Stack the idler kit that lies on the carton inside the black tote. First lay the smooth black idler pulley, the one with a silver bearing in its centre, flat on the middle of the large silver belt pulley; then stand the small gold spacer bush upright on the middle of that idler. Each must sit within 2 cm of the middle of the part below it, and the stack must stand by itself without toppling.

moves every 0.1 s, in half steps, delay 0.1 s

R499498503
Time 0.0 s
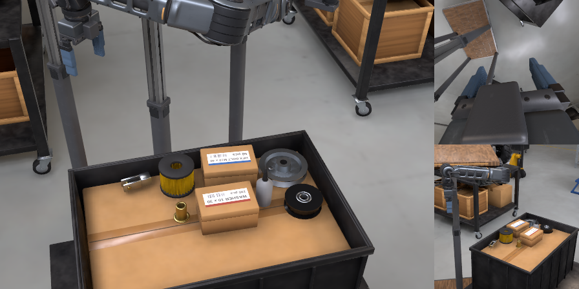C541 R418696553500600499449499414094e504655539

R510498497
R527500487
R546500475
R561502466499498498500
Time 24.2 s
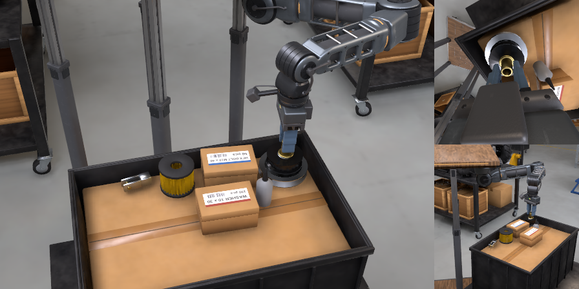C541 R542722506500600500507500400033e610668564

hold
hold
hold
R499492503
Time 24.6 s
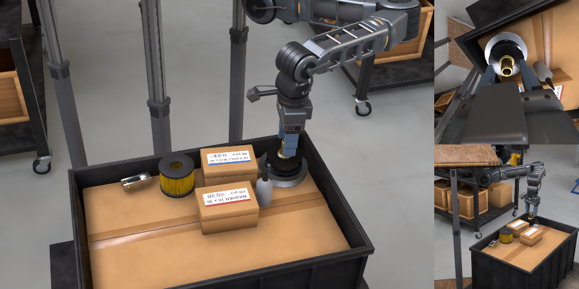C541 R542722506500600500507500400056e610668564

R499482503
R499468503
R496454502
R496444502
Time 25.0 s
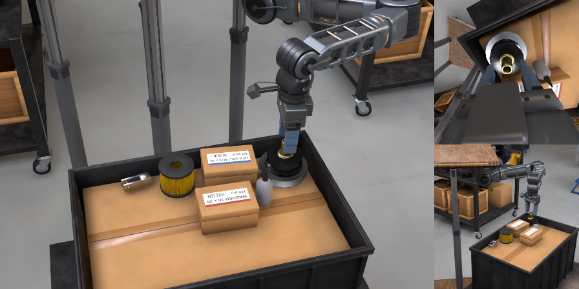C541 R542718506500600500508500400056e609665564

R499436503
R499438503
R499448503
R496466502
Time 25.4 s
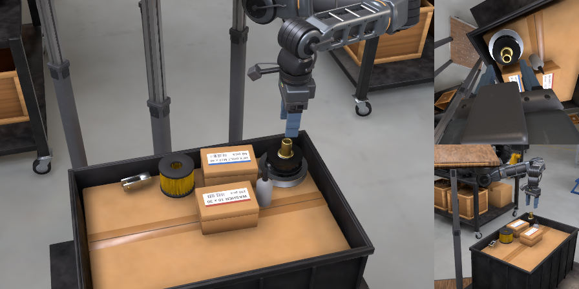C541 R542705506500600500508500400056e608658565

R496484502
hold
hold
hold
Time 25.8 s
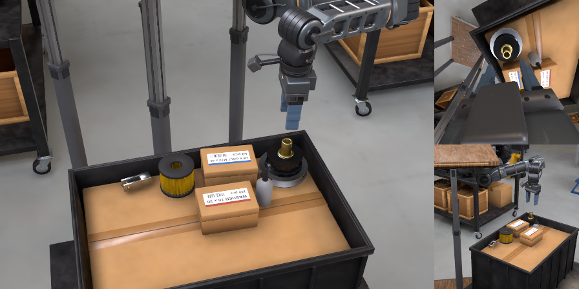C541 R542702506500600500508500400056e607657565

hold
hold
hold
R499496503
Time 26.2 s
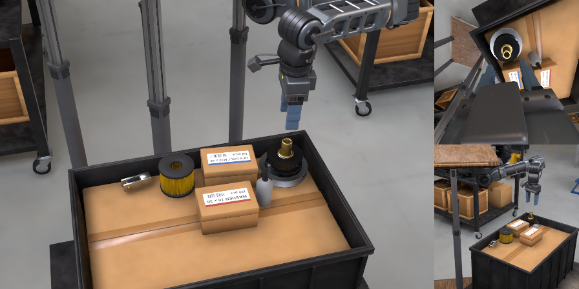C541 R542702506500600500508500400056e607657565

hold
hold
hold
hold
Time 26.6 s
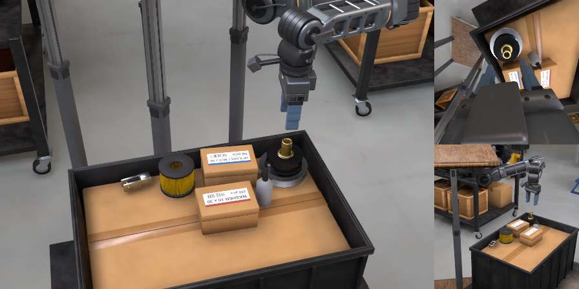C541 R542702506500600500508500400056e607657565

done
